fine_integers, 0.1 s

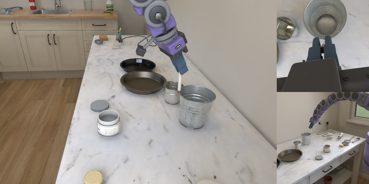R 811 133 231, 50 15 -86, 30 -95 0, 10. Base. Camera 626 -471 487, 7 87 -49, 100 -6 3
81131,13252,23128,-29178,-4533,-8169,991,0,0,0

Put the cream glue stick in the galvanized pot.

81105,13241,23142,-29181,-4536,-8168,0,207,20,0
